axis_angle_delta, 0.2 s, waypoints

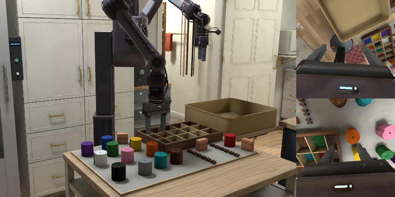R 167 -562 111, -1 0 -100, -84 -54 0, 64. L 441 -56 373, 0 0 -100, 0 -100 0, 110. Base. Camera 108 -1868 523, 2 98 -21, 100 -2 1

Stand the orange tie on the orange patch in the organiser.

right position: -1.0 -1.6 -1.3; rotation: -0.86 -0.41 0.32 0.1
left position: 0.0 0.0 0.0; rotation: -0.73 -0.68 -0.02 0.1
base: 0.0 0.0 0.0
